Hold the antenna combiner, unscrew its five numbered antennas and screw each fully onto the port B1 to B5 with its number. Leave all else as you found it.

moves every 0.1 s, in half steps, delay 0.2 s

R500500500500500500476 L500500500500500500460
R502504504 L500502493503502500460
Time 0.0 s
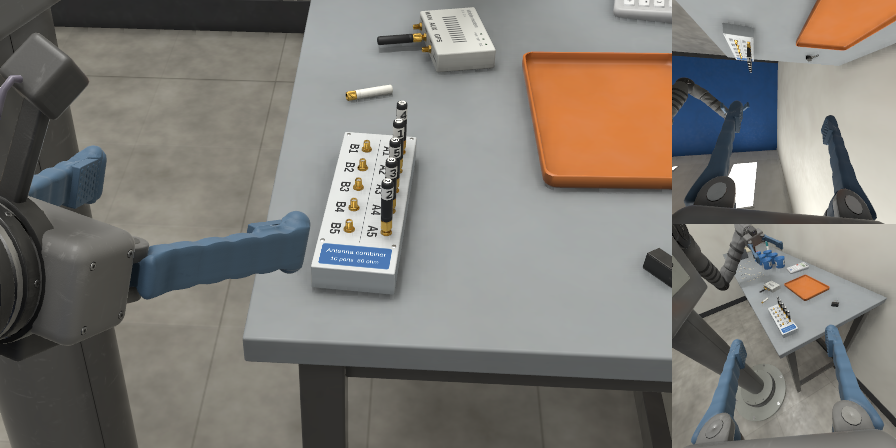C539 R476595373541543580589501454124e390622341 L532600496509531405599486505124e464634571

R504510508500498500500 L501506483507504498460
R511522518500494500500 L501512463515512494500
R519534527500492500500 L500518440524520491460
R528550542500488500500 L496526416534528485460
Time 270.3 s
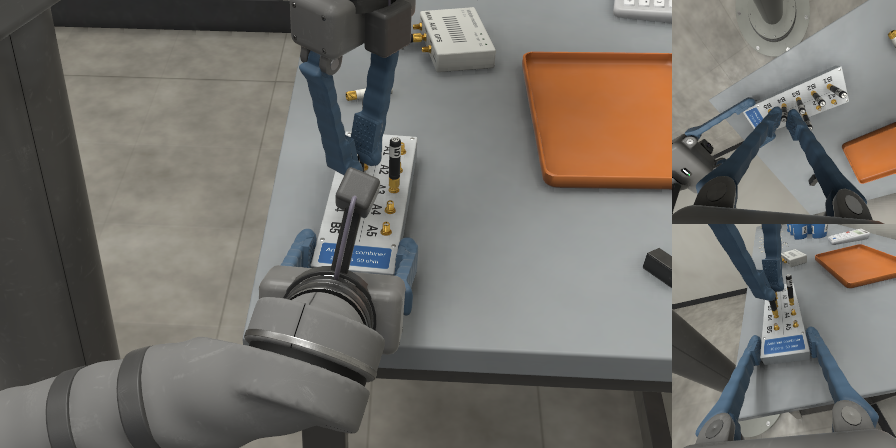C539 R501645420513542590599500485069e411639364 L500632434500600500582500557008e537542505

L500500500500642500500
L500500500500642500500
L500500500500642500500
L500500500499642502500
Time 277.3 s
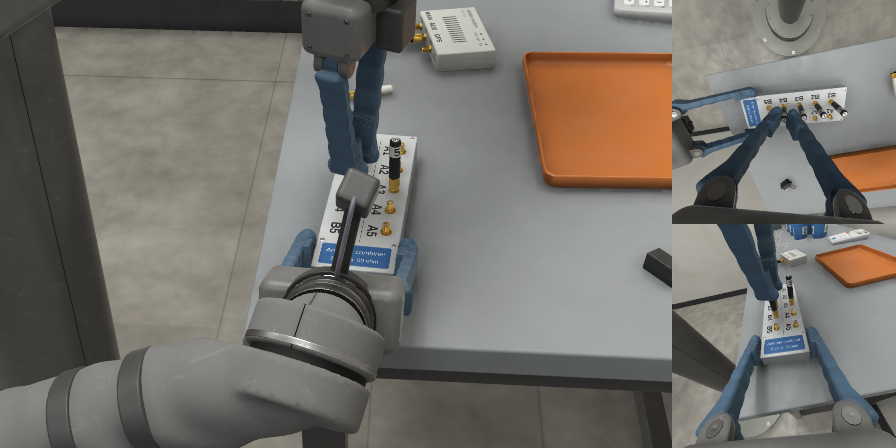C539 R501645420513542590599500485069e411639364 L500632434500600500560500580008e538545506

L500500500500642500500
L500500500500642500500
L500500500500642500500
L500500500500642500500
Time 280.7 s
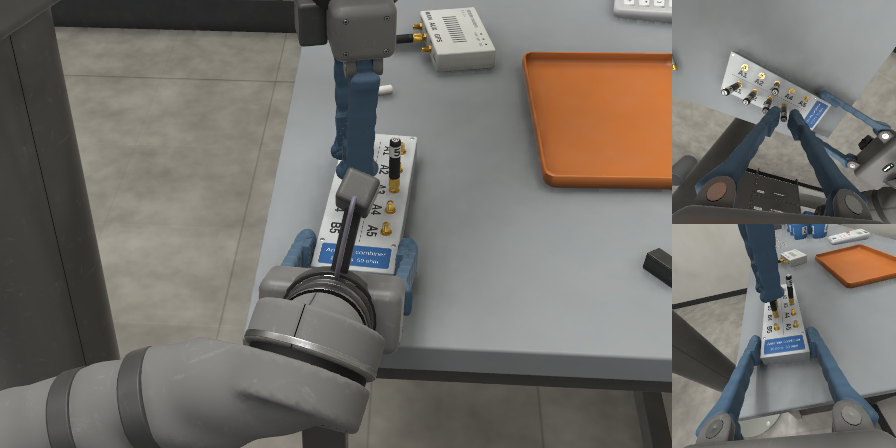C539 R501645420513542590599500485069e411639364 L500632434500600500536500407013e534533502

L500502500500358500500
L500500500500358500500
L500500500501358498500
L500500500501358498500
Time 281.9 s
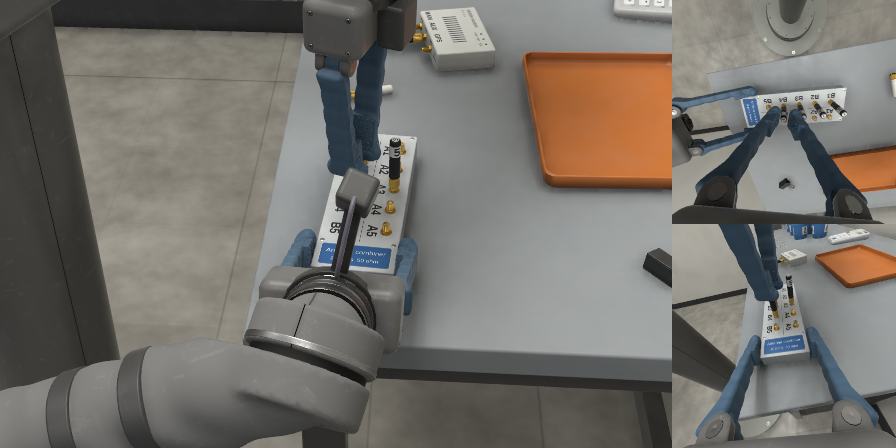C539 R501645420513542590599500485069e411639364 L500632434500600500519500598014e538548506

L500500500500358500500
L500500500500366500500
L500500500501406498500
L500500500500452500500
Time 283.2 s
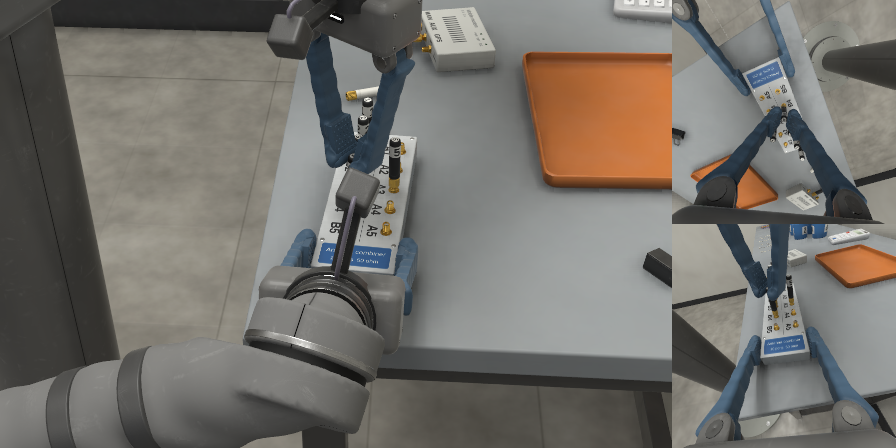C539 R501645420513542590599500485069e411639364 L500632434500600500424500565008e539557507

L500500500500588500500
L500500500500620500500
L500500500498630499500
L500500500498632499500e493456492
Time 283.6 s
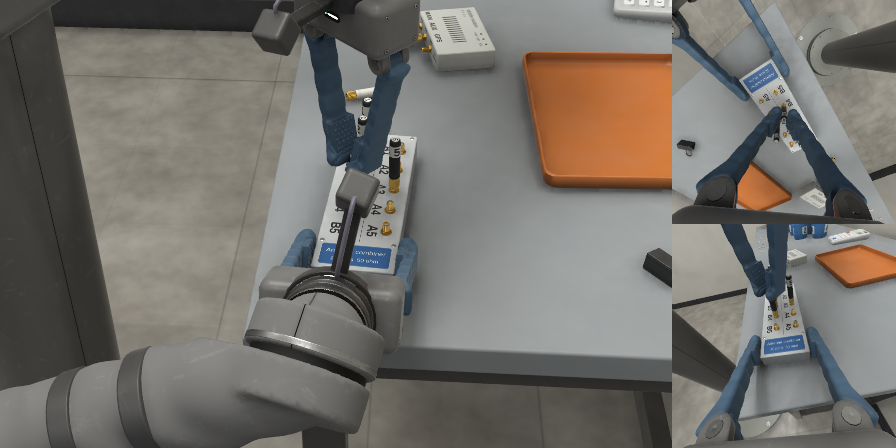C539 R501645420513542590599500485069e411639364 L500632434499600500448499585008e539553507

L500500500498632499500
L500500500500634500500
L500500500500634500500
L500500500500634500500
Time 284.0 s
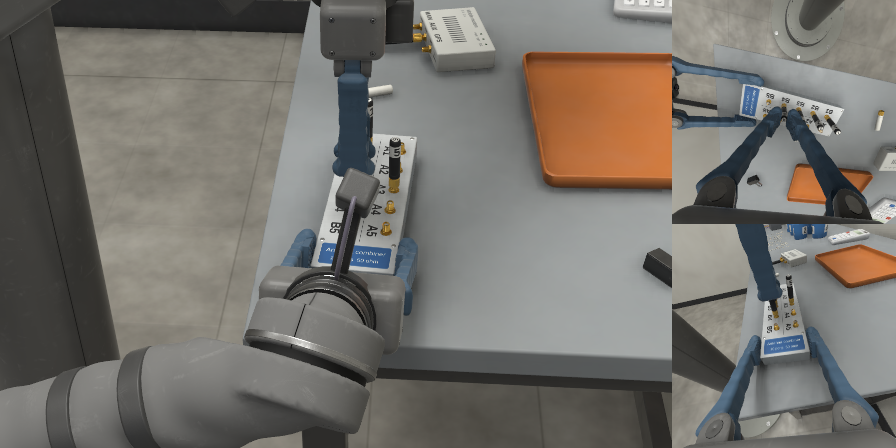C539 R501645420513542590599500485069e411639364 L500632434500600500524500597008e538546506

L500500500500634500500
L500500500500632500500
L500500500500632500500
L500500500500634500500
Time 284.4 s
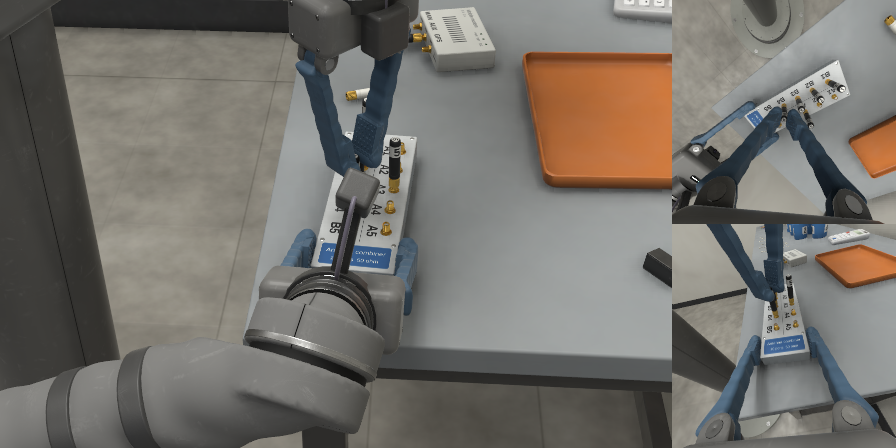C539 R501645420513542590599500485069e411639364 L500632434500600500587500549008e537541504

L500500500500634500500
L500500500500634500500
L500500500499634502500
L500500500499634502500
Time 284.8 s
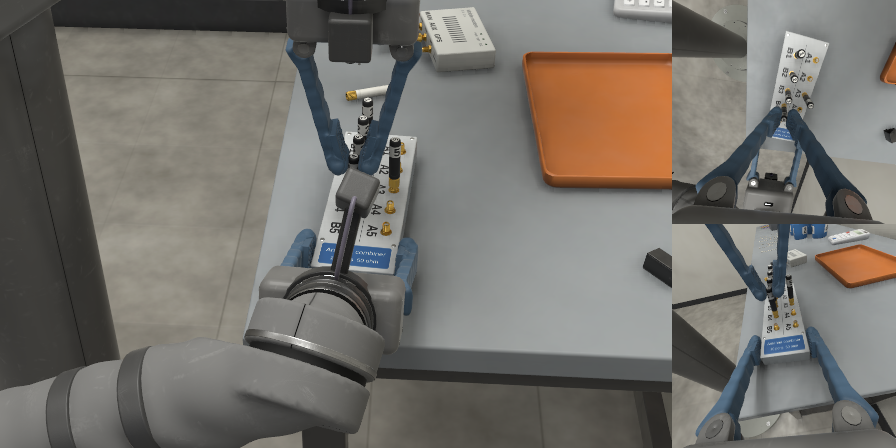C539 R501645420513542590599500485069e411639364 L500632434500600501596500472008e535536503

L500500500500634500500
L500500500500634500500
L500500500500632500500
L500500500500626500500
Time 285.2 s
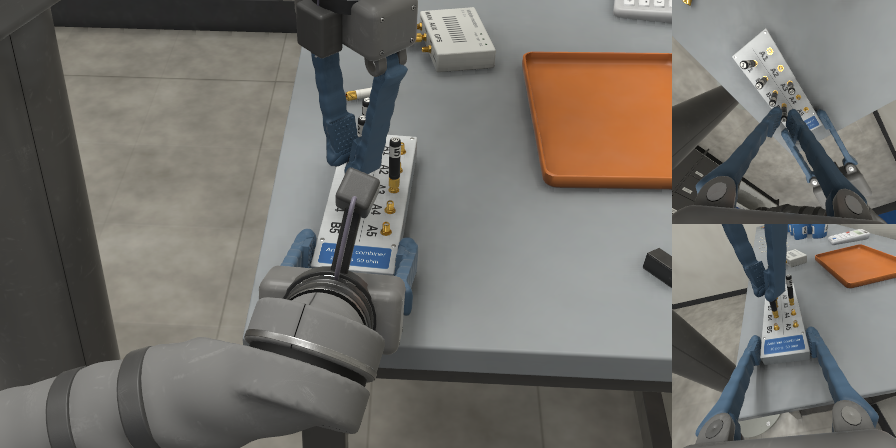C539 R501645420513542590599500485069e411639364 L500632434500600500546500411008e534533502

L500500500500616500500
L500500500500604500500e490480493
L500500500500594500500
L500500500500584500500
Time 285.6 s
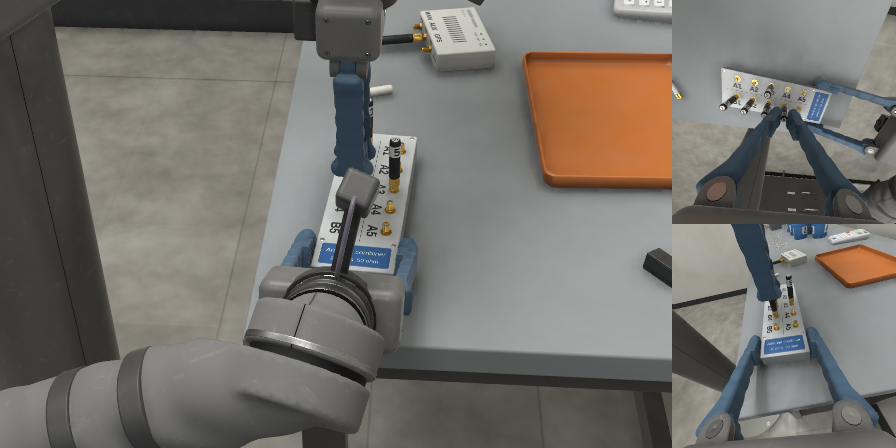C539 R501645420513542590599500485069e411639364 L500632434500600500473500404008e533530501

L500500500500576500500
L500500500500568500500
L500500500500562500500
L500500500500556500500
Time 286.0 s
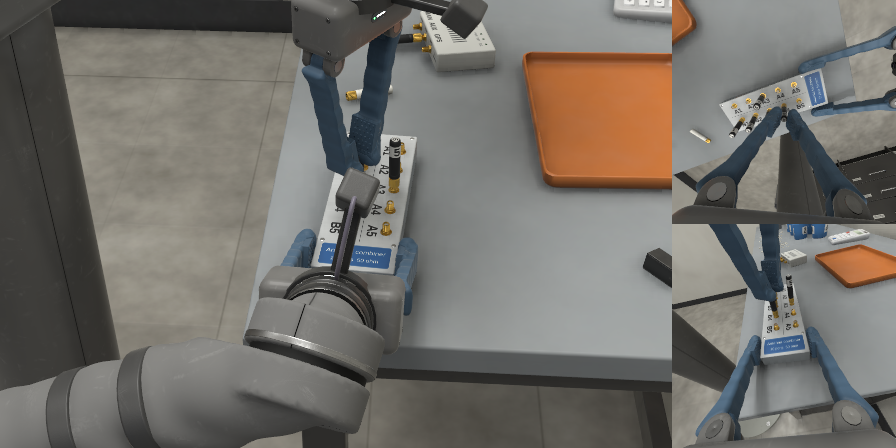C539 R501645420513542590599500485069e411639364 L500632434500600500430500428008e532528500

L500500500500548500500
L500500500500532500500
hold
hold
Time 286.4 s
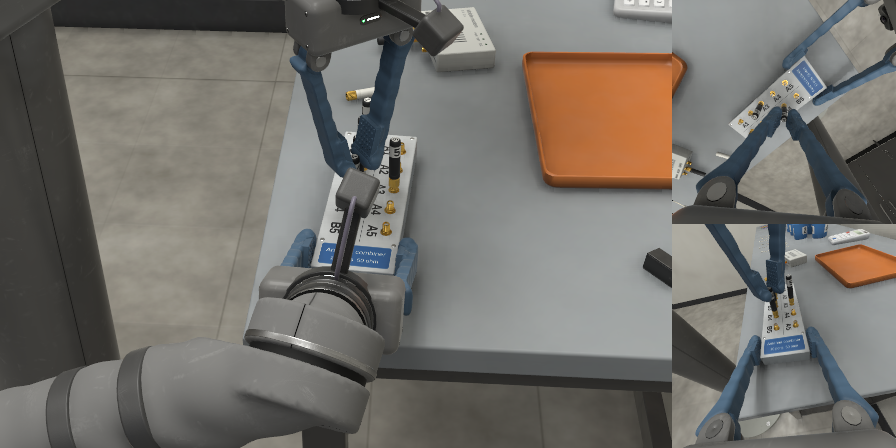C539 R501645420513542590599500485069e411639364 L500632434500600500411500454008e532527500

hold
L500500500500500500510
L500500500500500500506
hold
hold
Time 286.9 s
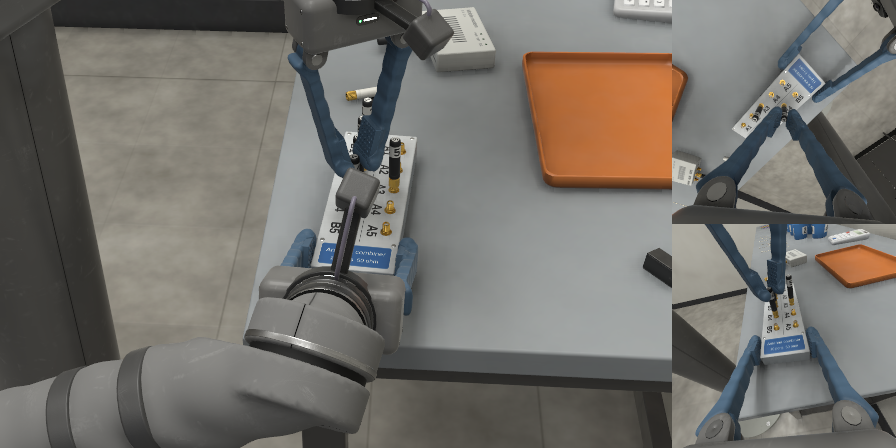C539 R501645420513542590599500485069e411639364 L500632434500600500409500458008e531527500

hold
hold
L500498500
L500486500
L500474500
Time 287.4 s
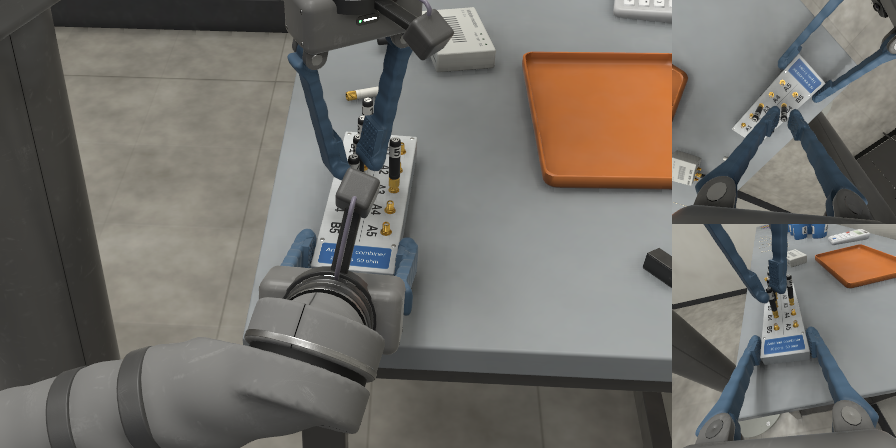C539 R501645420513542590599500485069e411639364 L500632434500600500409500458014e531527500

L505464504
L511462508
L527470518
L539484525
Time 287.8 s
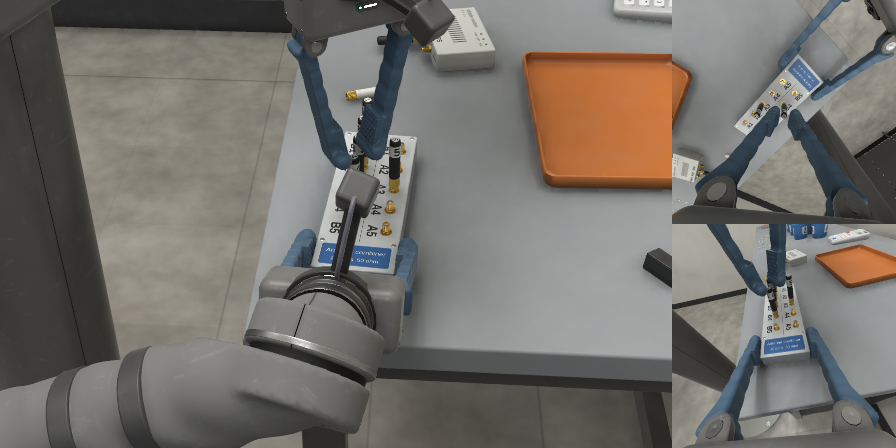C539 R501645420513542590599500485069e411639364 L501628434500600500409500458014e531524503

L544500528
L538512526
L525524517
L513532510
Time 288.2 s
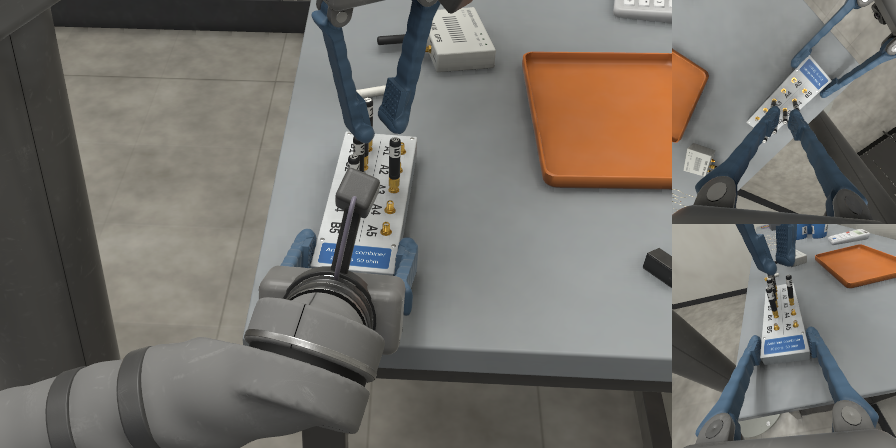C539 R501645420513542590599500485069e411639364 L507625439500600500409500458014e532523510

L505534504
L502530501
L500520500
hold
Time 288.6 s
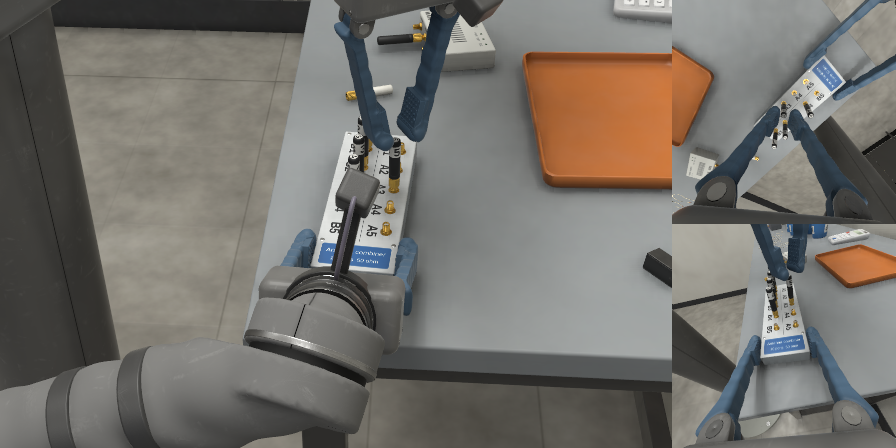C539 R501645420513542590599500485069e411639364 L509631440500600500409500458014e533527510

hold
hold
L500500500500500500486
hold
hold
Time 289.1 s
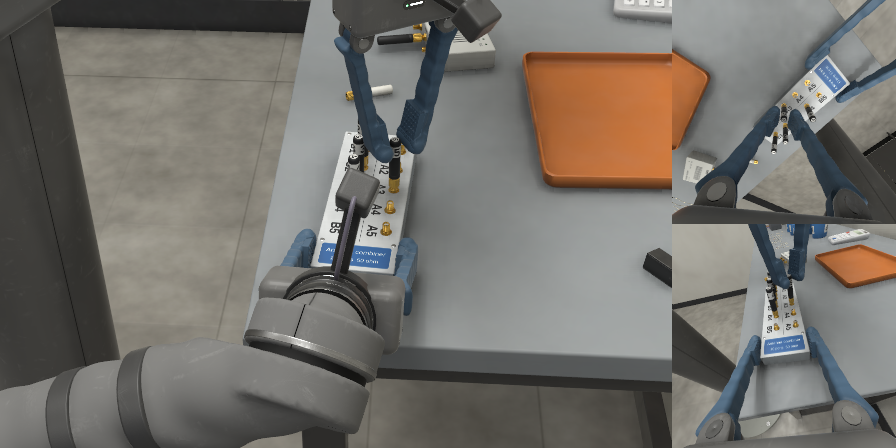C539 R501645420513542590599500485069e411639364 L509632440500600500409500458014e533527510

hold
hold
hold
hold
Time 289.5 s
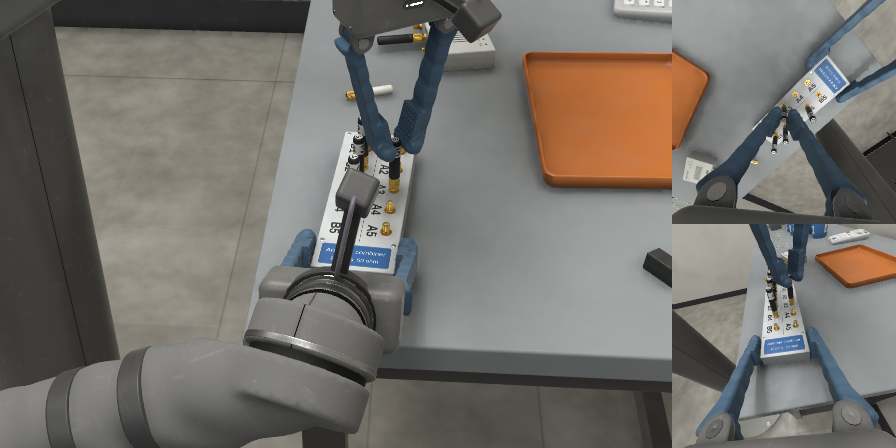C539 R501645420513542590599500485069e411639364 L509633440500600500409500458008e533527510

L500500500500490500500
L500500500500480500500
L500500500500468500500
L500500500500460500500
L500500500500448500500
L500500500500436500500
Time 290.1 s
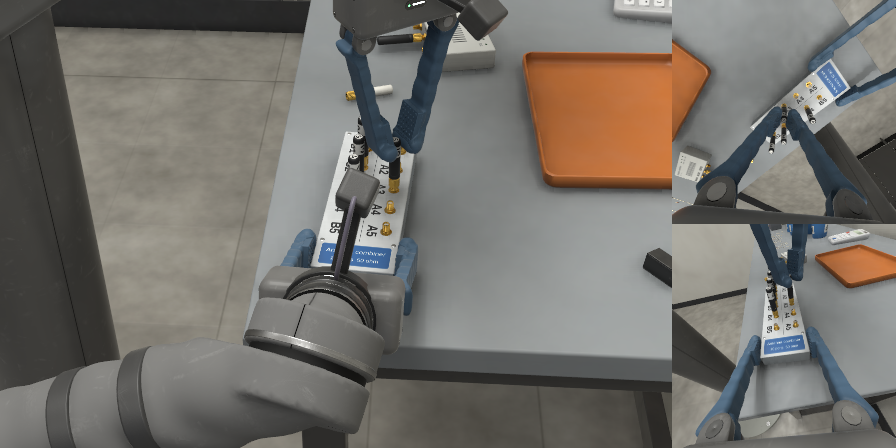C539 R501645420513542590599500485069e411639364 L509633440500600500417500444008e533528510

L500500500500420500500e502504501
L500498500500406500500
L500498500500386500500
L500500500500370500500
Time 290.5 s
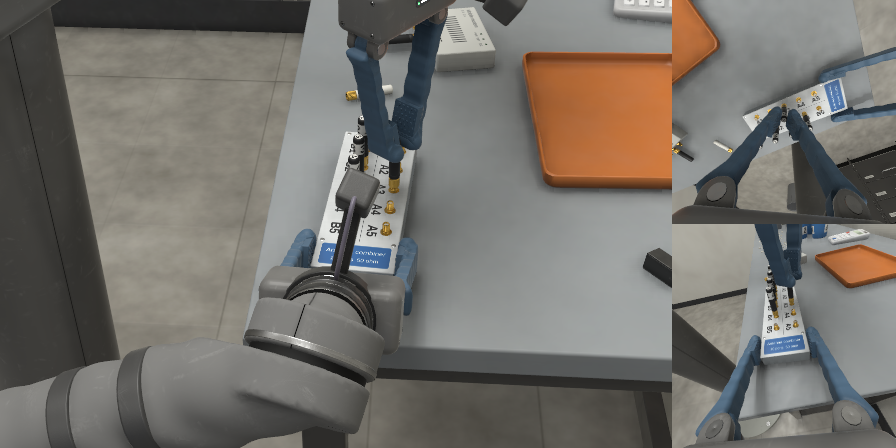C539 R501645420513542590599500485069e411639364 L509633440500600500450500414008e534529510

L500500500500360500500
L500500500500356500500
L500498500500354500500
L500500500500354500500
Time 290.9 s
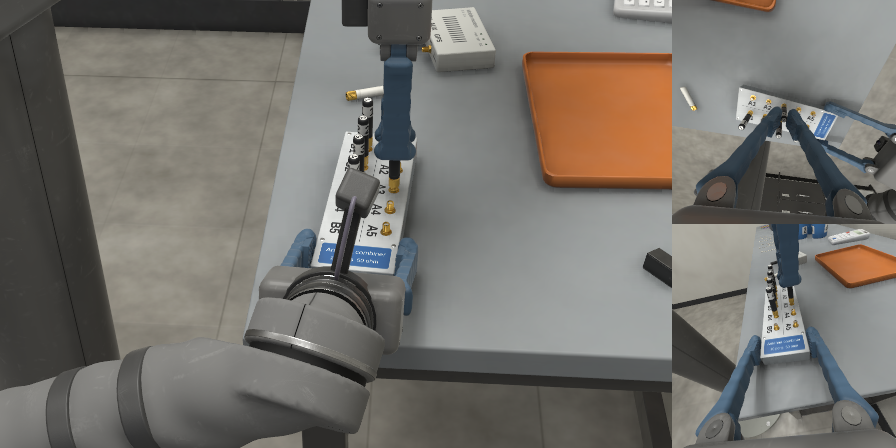C539 R501645420513542590599500485069e411639364 L509632440500600500517500401008e535532511

L500498500500354500500
L500498500500354500500e505518506
L500498500500354500500
L500500500500354500500
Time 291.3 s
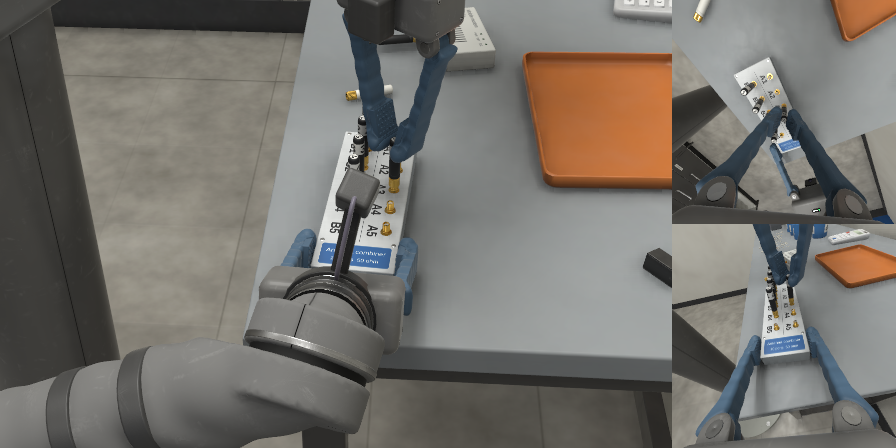C539 R501645420513542590599500485069e411639364 L509632440500600500592500460008e536536513

L500500500500354500500
L500500500500354500500
L500498500500354500500
L500498500500354500500
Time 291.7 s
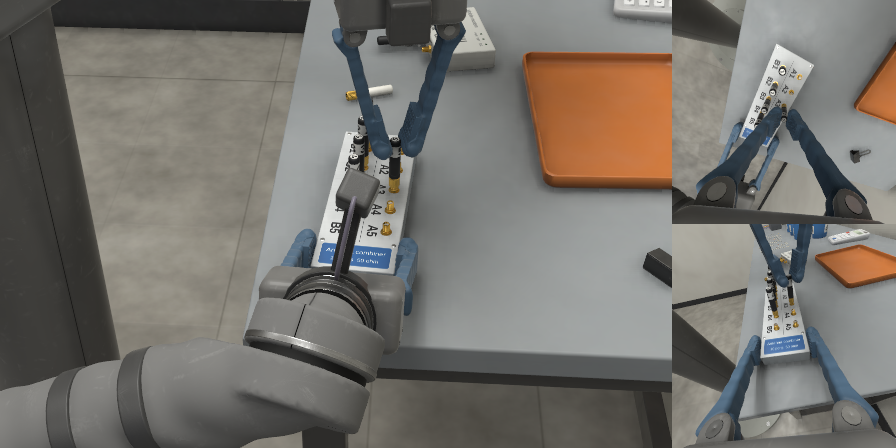C539 R501645420513542590599500485069e411639364 L509632440500600500589500545008e537540514

L500500500500354500500
L500500500500354500500e505528504
L500500500500354500500
L500498500500354500500
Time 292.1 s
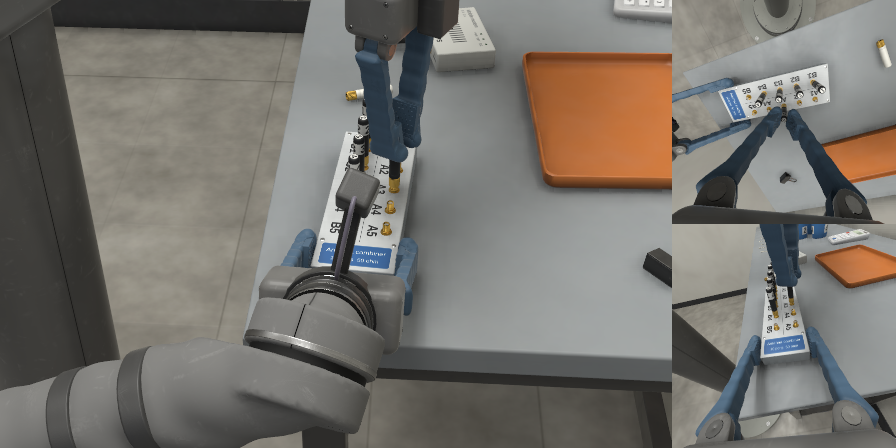C539 R501645420513542590599500485069e411639364 L509632440500600500532500595008e539546516

L500498500500354500500
L500498500500362500500
L500500500500404500500
L500500500500450500500
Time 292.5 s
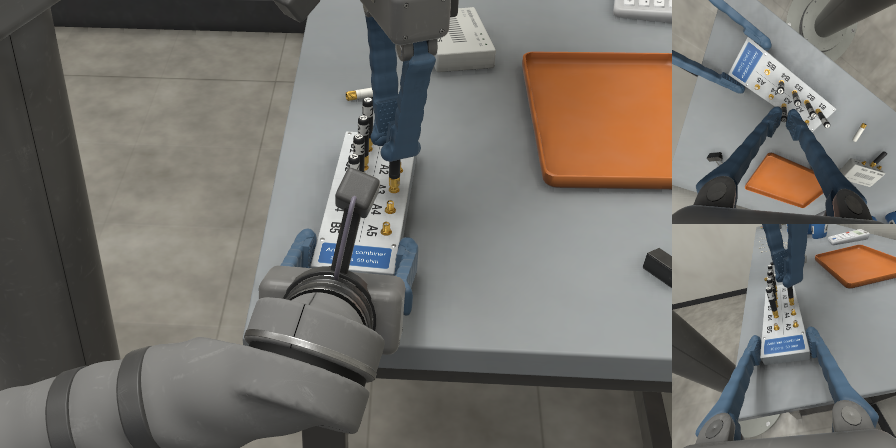C539 R501645420513542590599500485069e411639364 L509632440500600500448500585008e539552517

hold
hold
hold
L500500500500500500510
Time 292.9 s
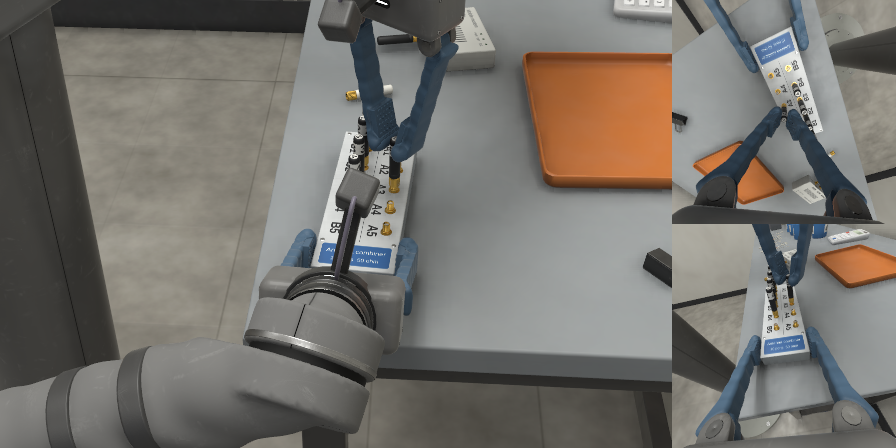C539 R501645420513542590599500485069e411639364 L509632440500600500423500564008e540554517

L500500500500500500505
hold
hold
L498500499500508500500
L498500499500550500500
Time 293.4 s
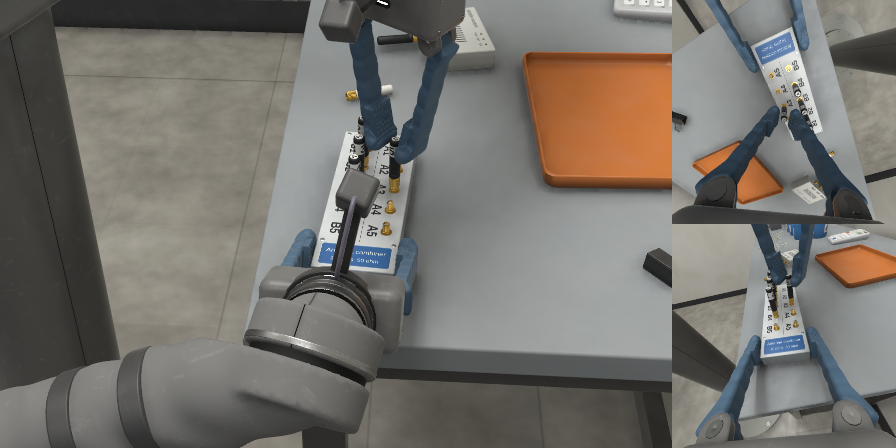C539 R501645420513542590599500485069e411639364 L509632440500600500423500564014e540554517

L498500499500596500500
L500498500500630500500
L500498500500640500500e495458494
L500500500500644500500
